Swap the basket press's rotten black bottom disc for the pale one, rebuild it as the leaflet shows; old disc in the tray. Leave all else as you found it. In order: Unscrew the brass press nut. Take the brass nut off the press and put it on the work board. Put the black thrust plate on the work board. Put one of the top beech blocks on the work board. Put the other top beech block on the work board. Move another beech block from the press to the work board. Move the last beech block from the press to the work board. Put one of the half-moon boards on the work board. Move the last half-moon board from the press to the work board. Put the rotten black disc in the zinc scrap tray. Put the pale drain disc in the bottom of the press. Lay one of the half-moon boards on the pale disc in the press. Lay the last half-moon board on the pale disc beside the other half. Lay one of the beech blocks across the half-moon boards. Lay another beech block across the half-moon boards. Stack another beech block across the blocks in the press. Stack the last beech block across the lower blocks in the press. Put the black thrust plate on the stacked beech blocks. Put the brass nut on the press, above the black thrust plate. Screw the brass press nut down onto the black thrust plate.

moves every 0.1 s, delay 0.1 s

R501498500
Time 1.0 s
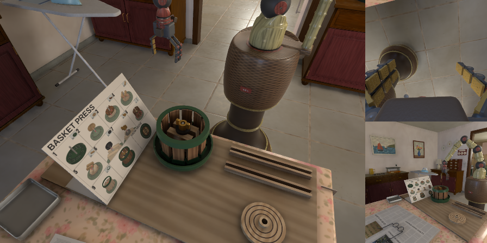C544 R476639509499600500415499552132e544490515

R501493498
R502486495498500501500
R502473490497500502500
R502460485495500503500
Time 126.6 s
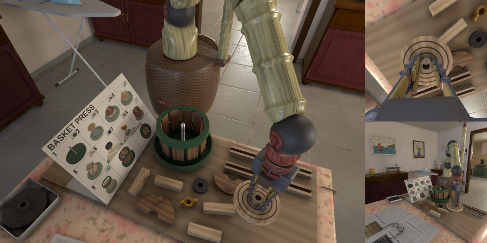C544 R550644327501600499429501571029e521514413

R468471539
R469470539
R468470539
R467473540
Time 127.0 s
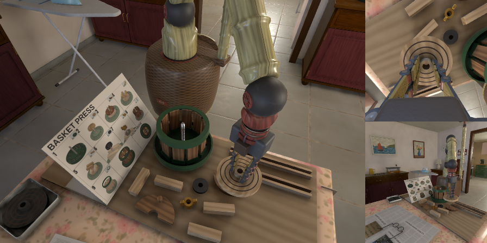C544 R537633343501600499429501571029e513499427

R466477542
R465483543
R464490544
R463496545
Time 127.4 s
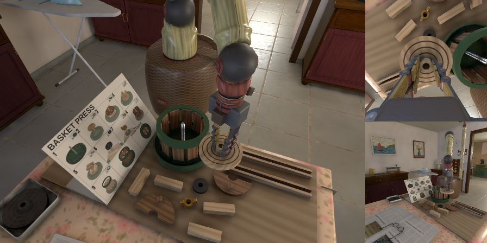C544 R523625359501600500429501571029e505488441

R464499545
R464500545
R464499544
R467499541
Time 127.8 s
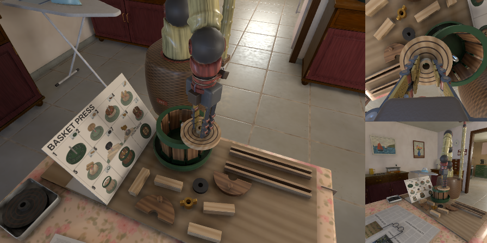C544 R511625375501600500429501571029e500483451

R472499535
R480500525
R488499516
R495499507
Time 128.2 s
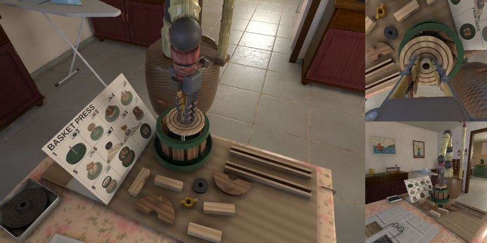C544 R499625389501600500429500571029e496480460

R498498503
hold
hold
R499505501
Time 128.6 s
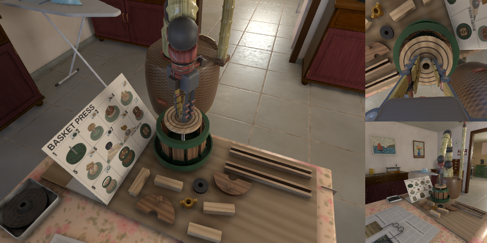C544 R498626390500600501429499571029e496480461

R499512500
R499518500
R499521501
R499529503
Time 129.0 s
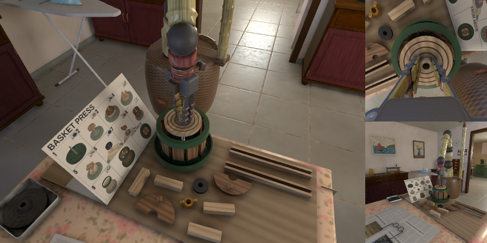C544 R498631390500600501429499571029e496483456

R500537503
R500542502
R500542501
R500539502
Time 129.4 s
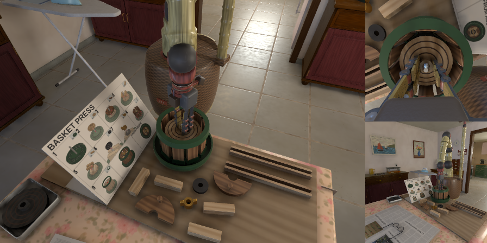C544 R498645390500600501429499571029e496488447

R500534502
R500525503
R500515502499500499512
R500505501
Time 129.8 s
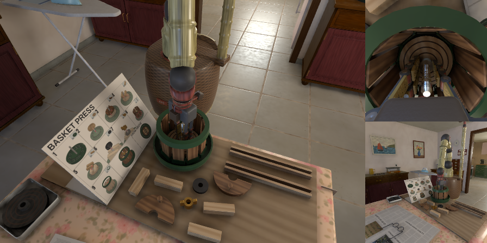C544 R498661391500600501429499571029e496498436

R499500501
hold
hold
hold
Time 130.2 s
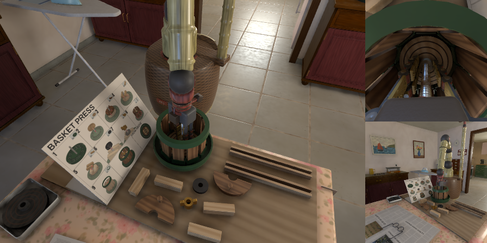C544 R498662390501600500429500571036e496498435

hold
hold
R500492501
R500483501
R500468501
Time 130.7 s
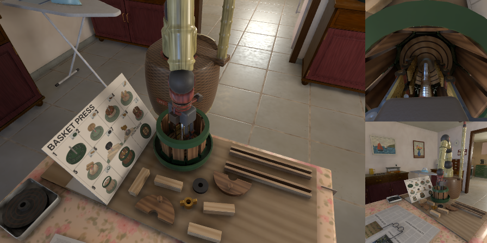C544 R498661391501600501429500571041e496498436

R500457501
R499447501
R499443499501500500490
R498446495
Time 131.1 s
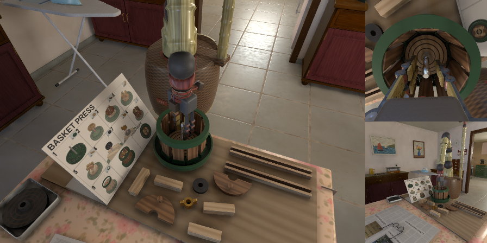C544 R498646390501600500429501571041e496488447

R496455488
R490472473500499500500
R485488457500498500500
R483499448501497500500
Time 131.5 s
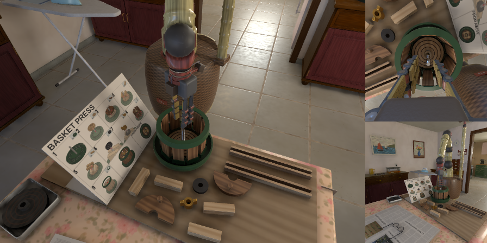C544 R496628385501600500429501570032e495482456

R482503445
R482506447499498501500
R482510449498498501500
R484519453499497500500
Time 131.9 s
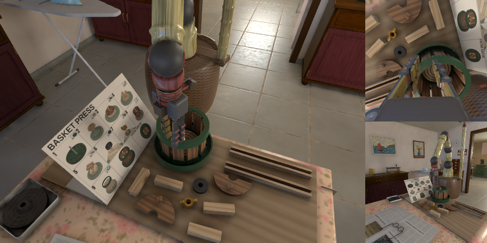C544 R489629363501600502427499568031e492489440

R485528456499497500500
R487539461
R488543466498498500500
R490541471498498500500
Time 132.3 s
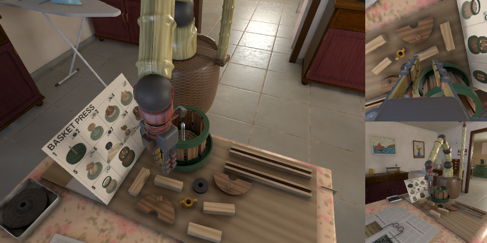C544 R482640345501600502425499566031e488502423

R491534475498498500500
R494524483
R496515490
R498506496
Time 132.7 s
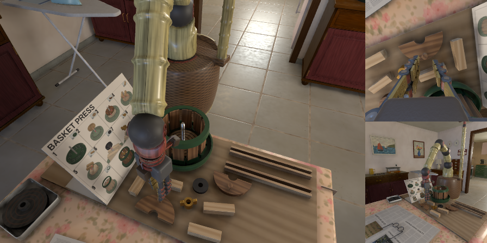C544 R479655334501600502423500564031e486515411

hold
hold
hold
hold
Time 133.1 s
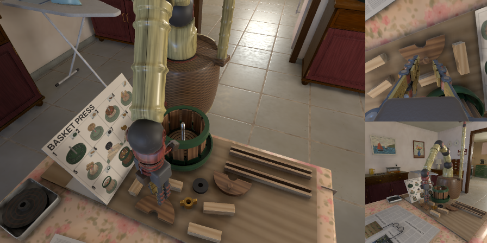C544 R478657332501600501423500564031e486517410

R500505501500499500500
R500512501
R500517502
R500517502
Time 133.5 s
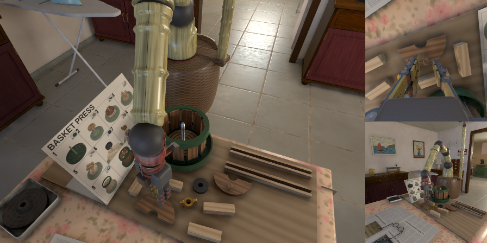C544 R478662332501600501422500563031e486520408

R500515502
R500511502
R500505502
hold
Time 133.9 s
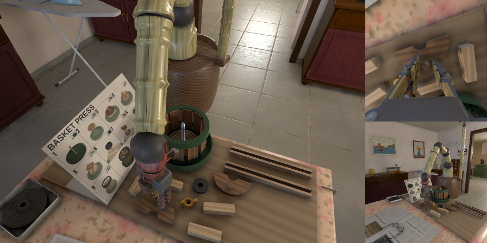C544 R479667332501600501422500563031e485522406

hold
R500498501500500500477
hold
hold
hold
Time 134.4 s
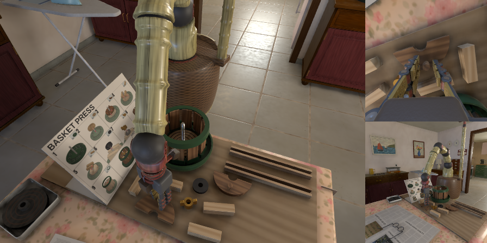C544 R479667332501600501422500563031e485523406

R499498502
hold
hold
hold
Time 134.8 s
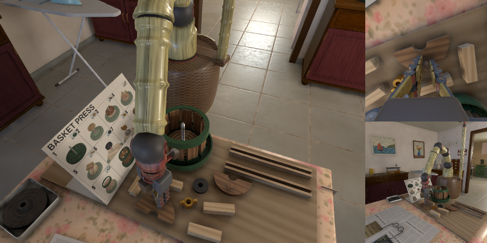C544 R478667333501600501422500563016e485523406

hold
hold
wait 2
R500490501
R500481501
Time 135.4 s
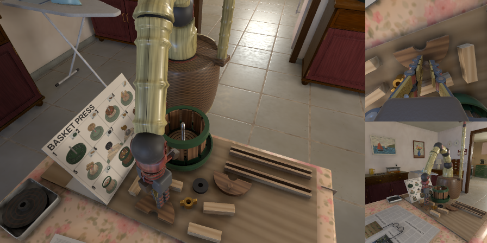C544 R478667333501600501422500563015e485522406

R500464502
R501453505
R503444509500501500500
R505444514500502500500
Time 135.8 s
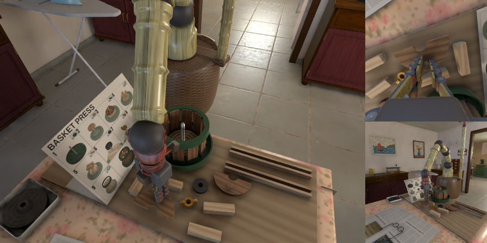C544 R479656333501600500422500563015e486515411

R506445519
R507447522500502500500
R510454530501502500500
R513463538501502500500
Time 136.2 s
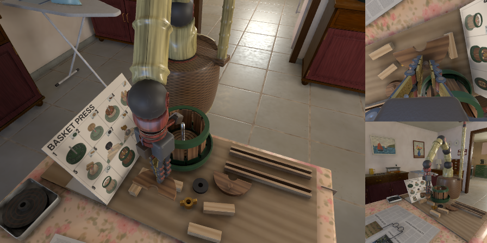C544 R482632341500600499424501565015e489497427

R516477547501502500500
R518488552501502500500
R519497555
R519499554501502500500
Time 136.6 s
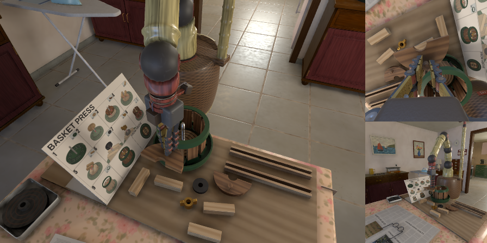C544 R487624357500600500426500567015e491489439

R519500554
R519499554501502500500
R519499555
R518499553500502499500
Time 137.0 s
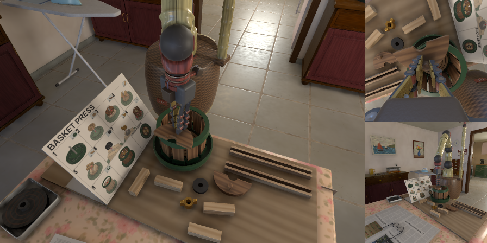C544 R496625380500600500427500569015e496481457

R516499549
R514498541501502499500
R510498529
R506499518
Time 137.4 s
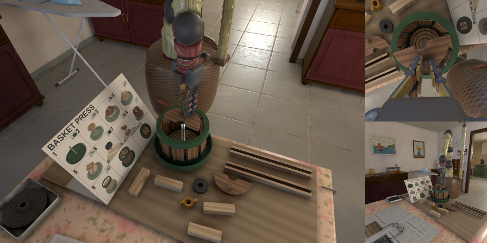C544 R502625397500600500429501570015e497478468

R502499508
R500499504
hold
hold
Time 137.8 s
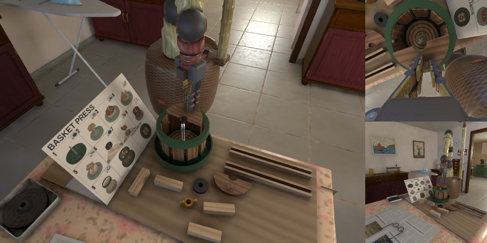C544 R504625402501600501429500571015e497478470

hold
R500506501
R500516501
R500530501
R500537501
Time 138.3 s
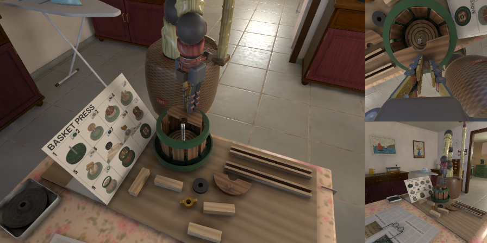C544 R504628402501600501429500571015e497479467

R500542502
R500541502
R499539502
R499534502
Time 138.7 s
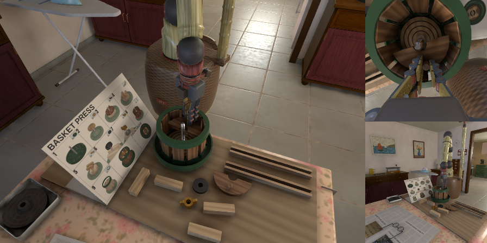C544 R504645401501600501429499571015e499486454

R499524501499501500500
R500514501499501500510
R500506502499500500508
hold
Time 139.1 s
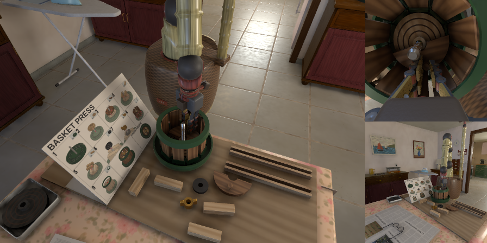C544 R504657402501600501430500571015e499493445

hold
hold
hold
hold
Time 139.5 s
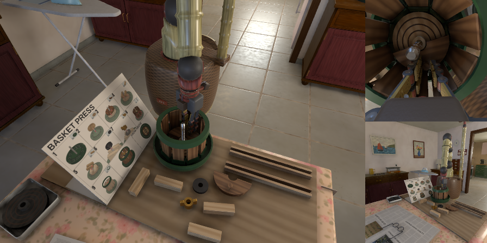C544 R504657402501600501429500571023e499493445

hold
hold
R500491501
R500482501
R499468500
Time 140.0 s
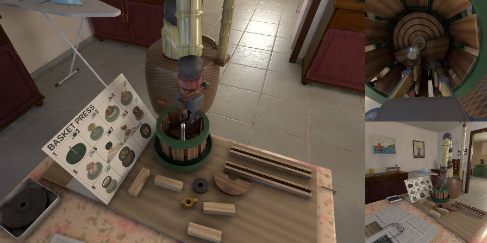C544 R504655402501600500429500571023e499492445

R498457500
R499447498
R500445497500500500509
R505454488500497500500
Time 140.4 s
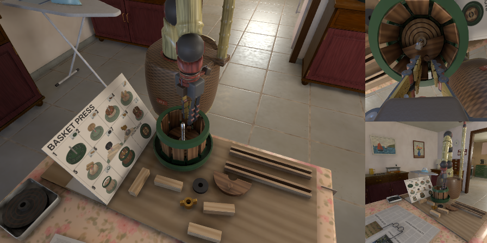C544 R504635401501600500429501571023e498481462

R512468477501494500500
R521485463501490501500
R528497454501488500500
R531502451500487500500
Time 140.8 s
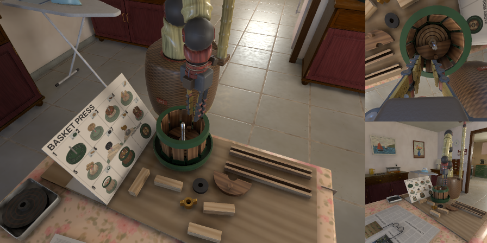C544 R510627390500600500423500564028e499480461

R530502451500487499500
R530504453499486499500
R529509454499486499500
R527519456499486499500
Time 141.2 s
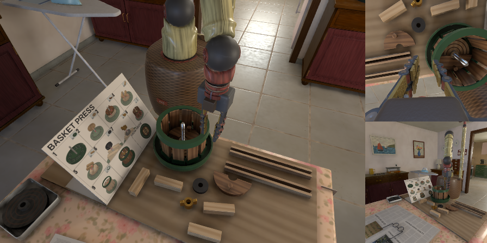C544 R524630367500600501411499546032e507489441

R525528459499486499500
R522538465499486499500
R520542469498487499500
R516541474498488499500
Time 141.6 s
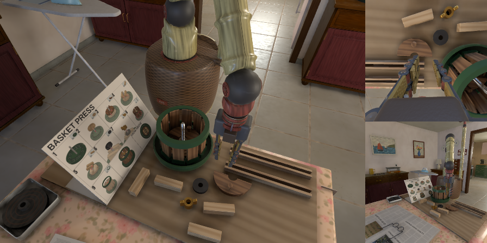C544 R532642353500600502405499530032e512499428

R514535478498489499500
R510525485499492499500
R506515491499495500500
R502505496
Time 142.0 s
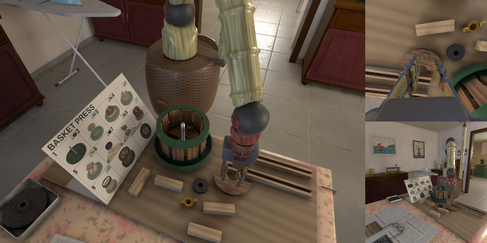C544 R538656344500600502401500517032e517513416

hold
R499498501499500499500
hold
hold
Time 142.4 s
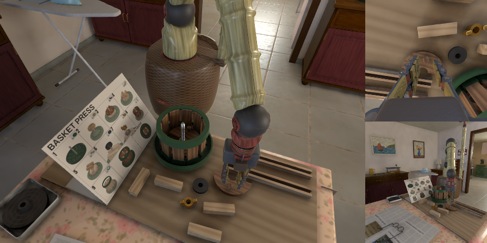C544 R538657343500600501401500516032e517514416

hold
R500505501
R500512502
R500518502
R500517501
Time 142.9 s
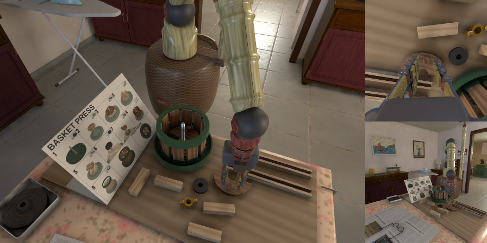C544 R538659343500600501401500516032e517515414

R500514501
R499511502
hold
hold
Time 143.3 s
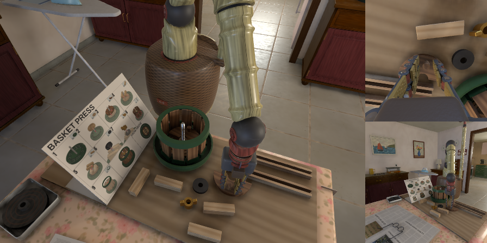C544 R538666343500600501401500516032e518519412

R500498501
R500498501499500500476
hold
R500498501
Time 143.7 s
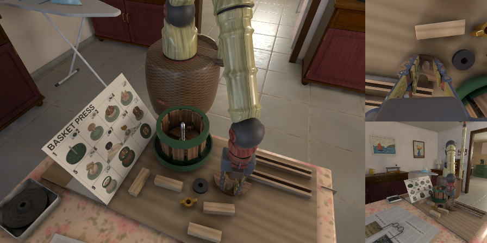C544 R538667343500600501401500516032e518520412

hold
hold
hold
hold
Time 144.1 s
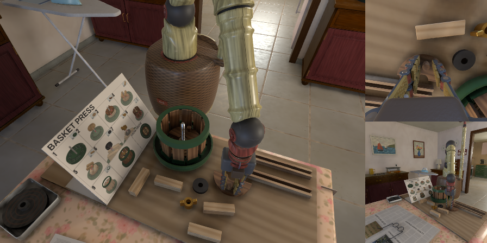C544 R538667343500600500401500516022e518520412

hold
hold
hold
hold
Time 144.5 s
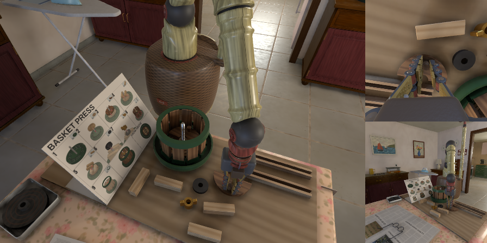C544 R538667343500600500401500516015e518520412

hold
R500489501
R499478501
R498460502500500500500
R495449505
